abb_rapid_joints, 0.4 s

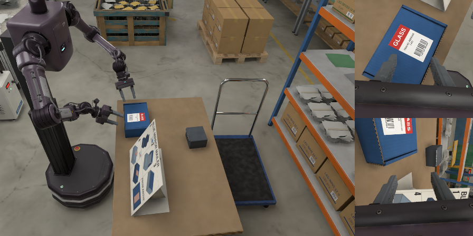R joints 37 51 -115 110 57 -38 -40, 409 -134 177, 82 20 -53, 51 12 85, 60. L joints 13 42 -44 106 -41 -29 43, 437 59 182, 34 -51 -79, -83 -56 0, 60. Torso joints 946. Base. Camera 726 -1238 1288, 2 72 -69, 100 4 6
T_ROB_R: MoveAbsJ [36.6,50.5,-114.7,110.1,57.2,-37.6,-40.4], vmax, fine, tool0;
T_ROB_R: g_MoveTo 60.1;
T_ROB_L: MoveAbsJ [12.6,41.8,-43.9,106.1,-40.6,-29.4,42.9], vmax, fine, tool0;
T_ROB_L: g_MoveTo 60.1;
Set_torso [945.6];
Set_base [0.0,0.0,0.0];

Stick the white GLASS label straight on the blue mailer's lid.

Stop;
